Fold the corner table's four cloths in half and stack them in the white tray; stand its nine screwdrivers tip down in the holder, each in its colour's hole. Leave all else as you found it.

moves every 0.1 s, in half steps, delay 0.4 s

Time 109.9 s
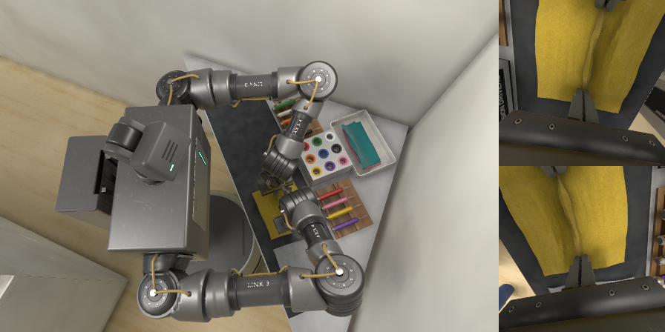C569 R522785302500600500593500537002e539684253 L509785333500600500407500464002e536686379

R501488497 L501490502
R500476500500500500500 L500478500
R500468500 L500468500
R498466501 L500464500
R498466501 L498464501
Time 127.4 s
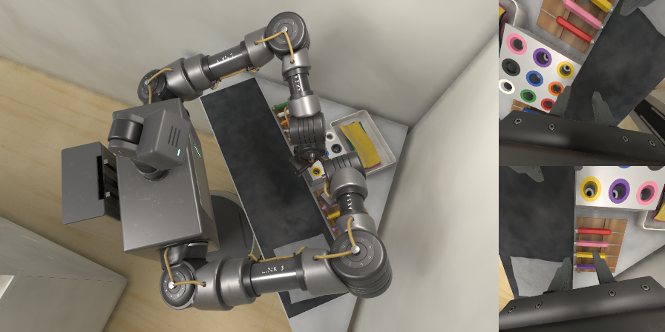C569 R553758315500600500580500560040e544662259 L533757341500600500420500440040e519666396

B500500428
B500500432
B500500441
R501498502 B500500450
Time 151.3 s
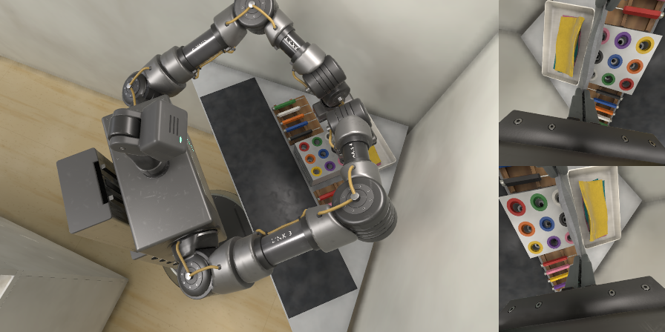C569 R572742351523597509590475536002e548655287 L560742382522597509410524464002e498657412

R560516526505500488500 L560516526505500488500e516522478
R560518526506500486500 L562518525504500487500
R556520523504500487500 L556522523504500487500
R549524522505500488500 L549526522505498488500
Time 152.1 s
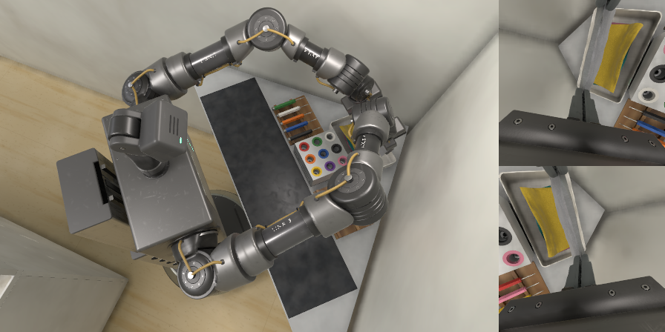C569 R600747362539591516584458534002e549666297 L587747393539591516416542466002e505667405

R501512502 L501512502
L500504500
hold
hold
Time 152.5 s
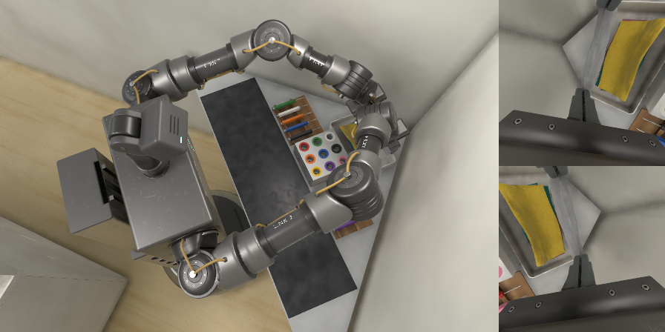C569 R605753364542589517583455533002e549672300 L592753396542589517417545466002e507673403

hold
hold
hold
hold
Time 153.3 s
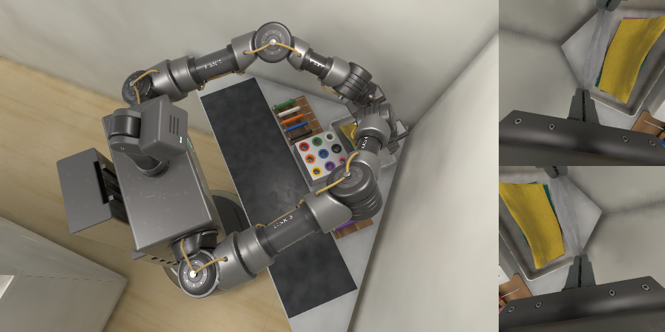C569 R605755365542589517583455533002e550673300 L592755396542589517417545466002e508675403

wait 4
R500506500 L500504500
R500512500 L500512500
R498520501 L499520498
R497522499498500501500 L497524499498500501500
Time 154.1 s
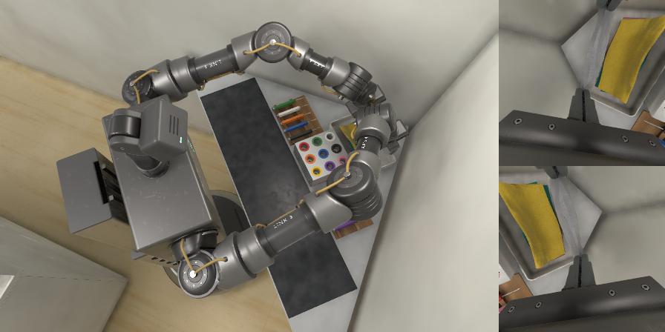C569 R605755365542589517583455533002e549673300 L592755396542589517417545466002e508675403

R496524497499500503500 L495526498
R494524496499500503500 L495524498499500503500
R488524495498500505500 L489522496498502505500
R486522494496500506500 L485522492497500508500
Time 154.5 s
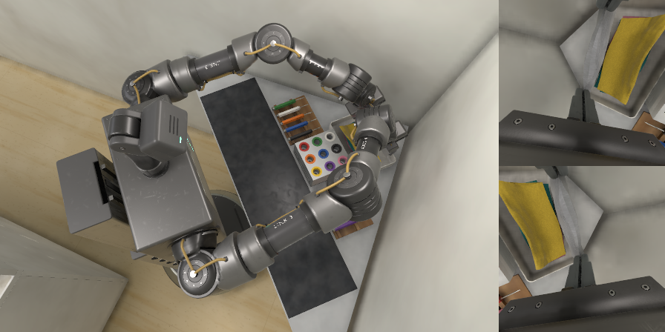C569 R605757365542589517583455533002e550675301 L592757396542589517417545466002e508676403

R483520493497500508500 L481520494497500508500
R480520492497500508500 L480520492497500508500
R479518490496500506500e500500500 L480518492496500506500
R479518490496500506500 L479518490496500506500
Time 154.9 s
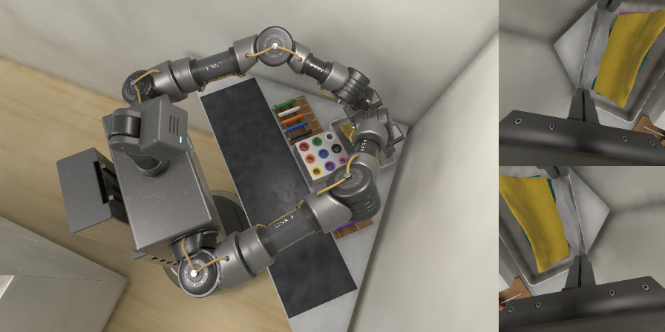C569 R603762364540590516584457534002e550678301 L591762395540590516416543466002e508679403

R480518492497500508500 L480518492497500508500
R480518492497500508500 L480518492497500508500
R480518492497500508500 L479518490497500508500e501500497
R480518492497500508500 L479518490497500508500
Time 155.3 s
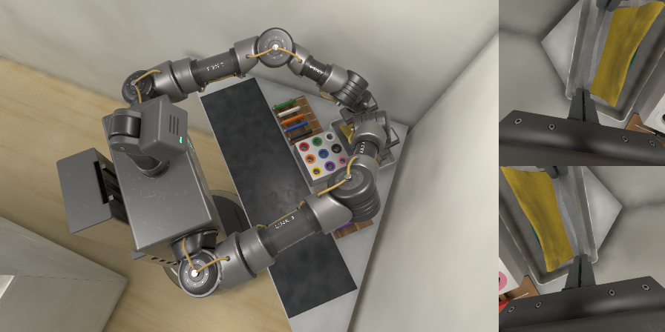C569 R599767362535593514586463535002e551679301 L587767393535593514414538465002e509681404

R480518492497500508500 L480518492497500508500
R479518490496500509500 L480520492496500509500
R479518490496500509500 L480516492496500509500
R479518490497500508500 L479516490497500508500
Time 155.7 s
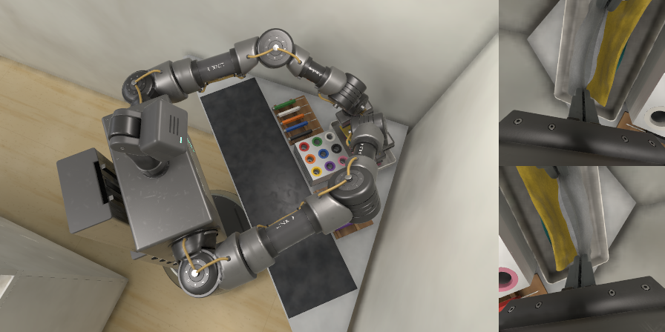C569 R595771361530595512588468536002e551680301 L583771392530595512412532465002e509682404

R479516490496500506500 L479516490498500505500
R479514490498500505500 L479516490498500505500
R481510494 L481512494
R488508495499500503500 L487508496497500504500
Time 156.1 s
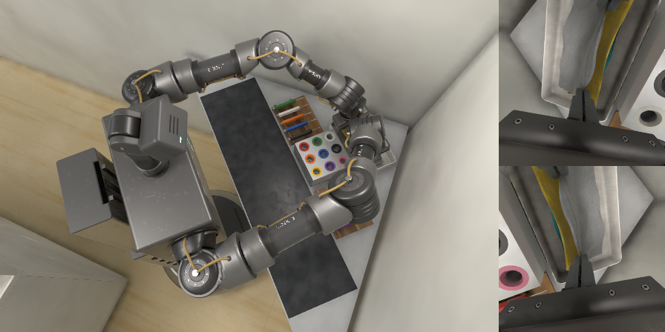C569 R591774359524597510590475536002e551682301 L579774390524597509410526464002e509684404

R495504498 L494504496
hold
hold
hold
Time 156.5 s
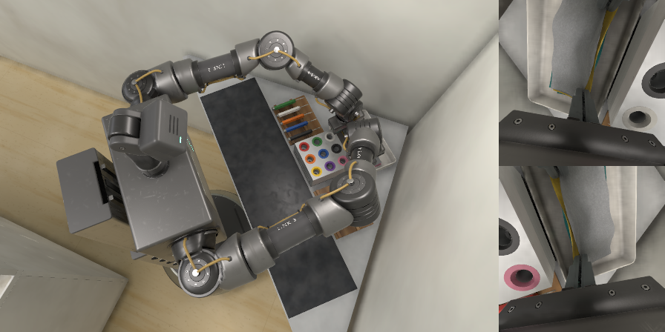C569 R587777357520598508590478537002e552683299 L575778388520598508409522464002e509685405

R500500500500500500518 L500498500502500499518
hold
L498500501500500500500
hold
L500500500
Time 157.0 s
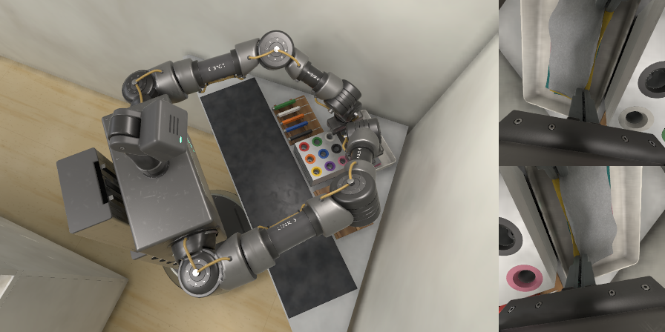C569 R586778357519598508591479537002e552684299 L574778388519598507409521463002e509685405

hold
hold
hold
hold
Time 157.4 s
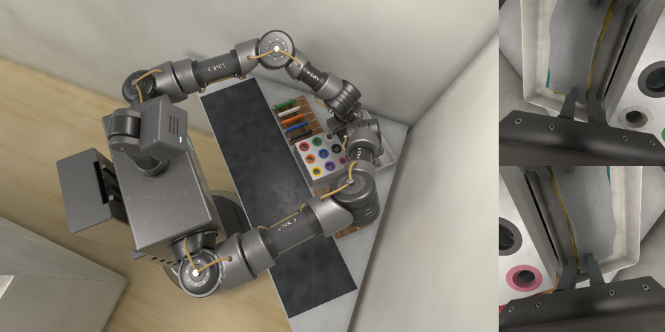C569 R587778357519598508591479537020e552684300 L574778388519598508409521463020e509685405

hold
R497490499 L500490500
R497480499 L500480500
R499468498499500503500 L497468499499500503500
R499462498 L497462499
R497458499 L497458499
R496458500 L496458500
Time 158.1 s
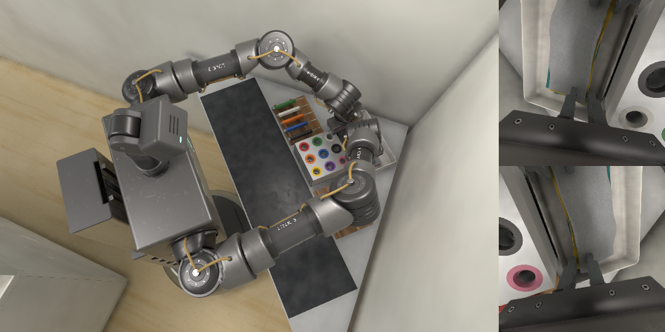C569 R586778357519598508591479537020e552683299 L574778388519598508409521463020e509685405

R495458498e494466496 L495458498
R495458498 L495458498
R495458498 L495458498
R495460498 L496460497e494468496
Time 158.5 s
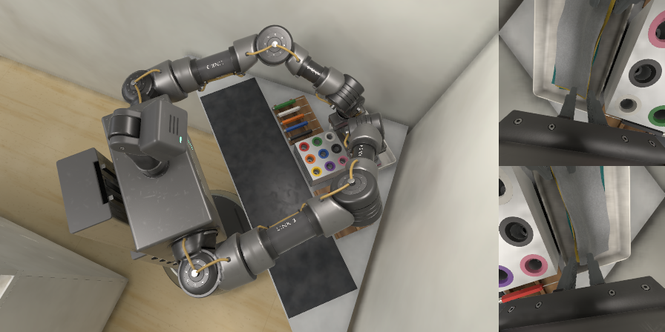C569 R586770357518598507591480537020e552679298 L574770388518598507409520463020e508680405

R496468497 L496466497
R498476496 L496476497
R499488498 L497488499
hold
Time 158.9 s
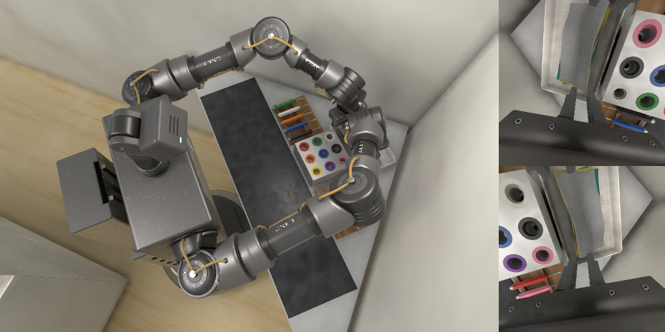C569 R585761356518598507591480537020e551672297 L573761387518598507409520463020e506674406

hold
hold
hold
B491500500
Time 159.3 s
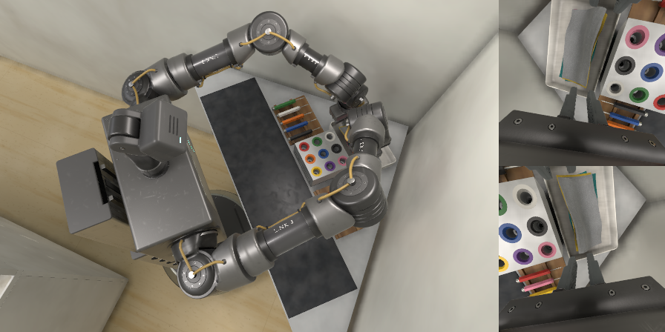C569 R584756356518598507591480537020e550668296 L572756387518598507409520463020e505670406

B476500500
R495496498500500500500 L495496498500500500500 B460500500
B451500500
B447500500
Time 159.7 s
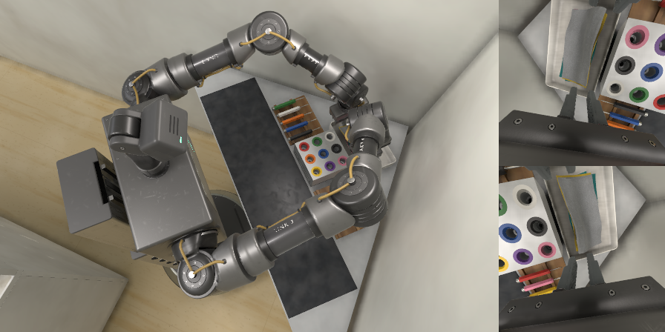C569 R584756356518598507591481537020e550668296 L572756387518598507409520463020e505670406

B453500500
B464500500
B480500500
hold
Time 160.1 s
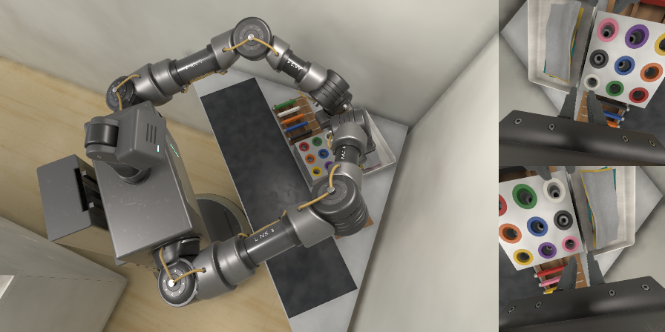C569 R570757350517598507591481537020e537668290 L557757381517598507409519463020e492669401

hold
hold
L494494496
hold
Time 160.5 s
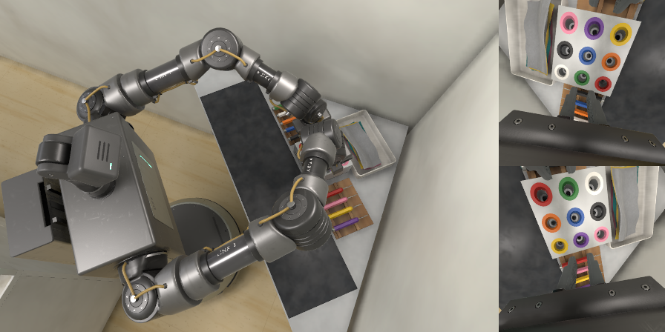C569 R556756344518598507591480537020e522668285 L543756375518598507409520463020e477670395

hold
hold
hold
hold
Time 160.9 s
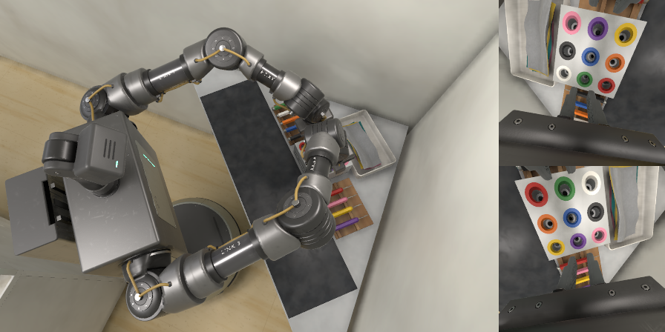C569 R557756345518598507591481537020e522669285 L544756376518598507409520463020e478670395

R497498499500502500505 L497498499500498500505
R497500495504506500500 L496500502498494496500
R499502489508512498500 L493502504495488494500
R499502480514522497500 L487500506492478488500
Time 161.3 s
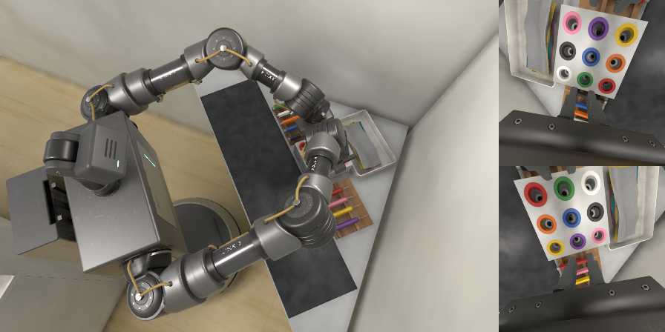C569 R557756345518598507591481537020e522668285 L545756376518598507409519463020e478670395

R495500478519530497500 L483498506490470485500
R495500476521532496500 L481498507487468484500
R496502475521532496500 L481498507487468484500
R498502474519532497500 L482500509487468484500
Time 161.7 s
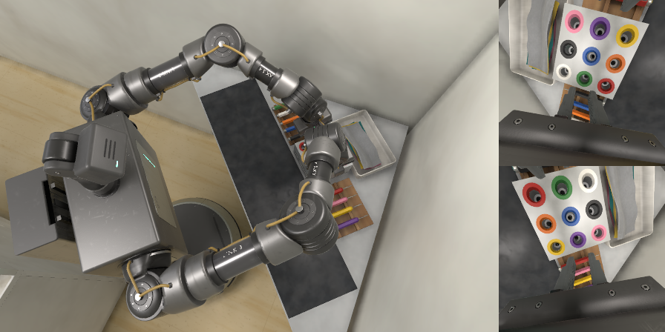C569 R557756343519598510593479530025e524669282 L544757376520598506412521457025e477670397

R497502472519532497500 L483502511487468484500
R497502472519530497500 L484500508487470484500
R497500472521532496500 L482498509487468484500
R498502474521532496500e507506456 L482500509487468484500e483504529
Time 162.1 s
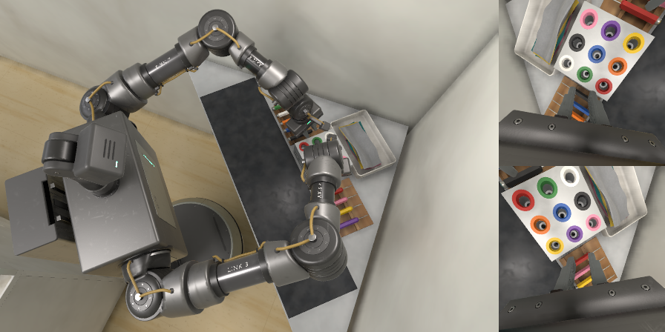C569 R556757338525595519596474504025e528670270 L540756378531595504428526436025e473671409

R499502476521532496500 L483502511487468484500
R499504476519530497500 L487502509490470485500
R500506478519532497500 L487506509490468485500
R501508479519532497500 L488510508487468484500
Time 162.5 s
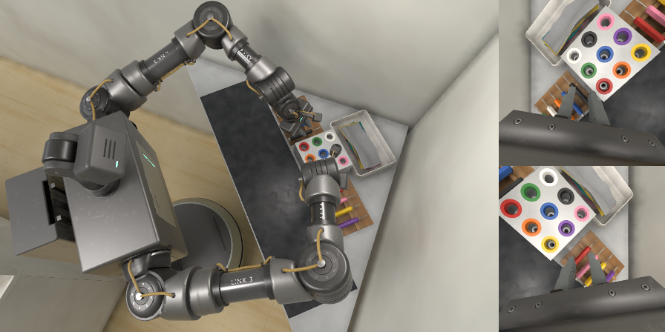C569 R556757332533591526594473478025e531673258 L536756380541591504448527419025e468674418

R501510479521532496500 L489512510487468484500
R500516482521530496500 L491518509487470484500
R502520481521532496500 L493526508487468484500
R505526484519532497500 L497532508490468485500
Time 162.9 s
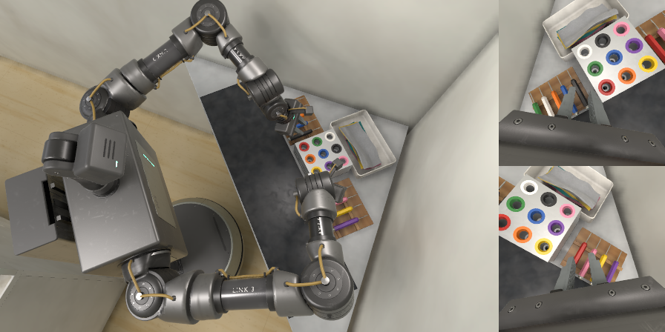C569 R556758327541586530585475453025e532675251 L533757382550586508471525408025e466675423

R507528487519532497500e504524503 L502536508490468485500
R505530488519532497500 L504536507487468484500
R504528491520532495500 L501536506487468484500e512532487
R504530489520532495500 L499536507489468483500e516538483
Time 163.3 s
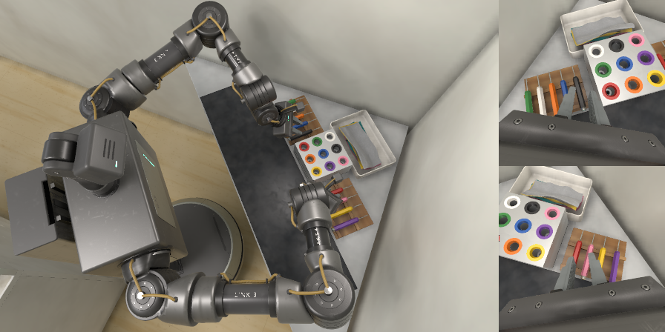C569 R556761323550580531571482432025e533680246 L532761384558581512496518402025e465681425

R506528490519530497500 L501534506489470483500e506568495
R504524491517524498500 L503530501491476487500e496606504
R504516494513518498500 L500522504494482492500e487612509
L499512507497488495500e489574505
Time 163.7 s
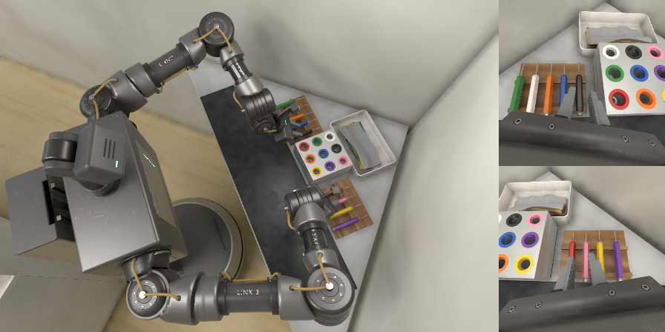C569 R557768321560575529552491415025e533686248 L532769385563575520521509403025e468688423

R499502498502504499500 L498504505
hold
hold
R501506502 L502504499
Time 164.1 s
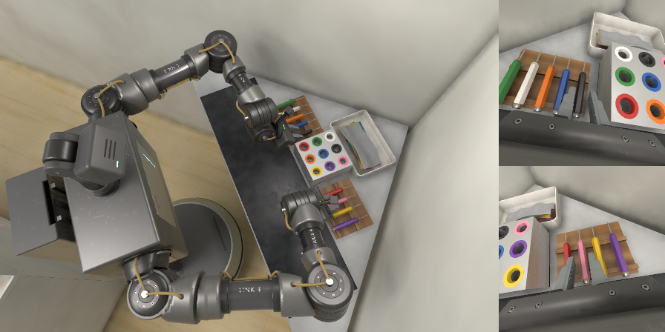C569 R558772319565571527538500407025e534692249 L532775386565571526537500407025e467706423

R501514502 L500510500
R501524502498500501500 L500518500
R500530500 L500522500500502500500
R501532502e499540494 L502524499
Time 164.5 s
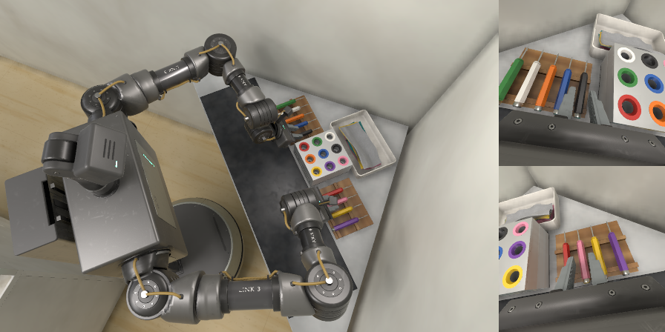C569 R558772319566570527537501407025e534692250 L532775386566571527538500407025e467710423

R499532503e498550487 L502524499
R501524502499500498500e502540490 L502518499
R502518499e500522496 L501512497
hold
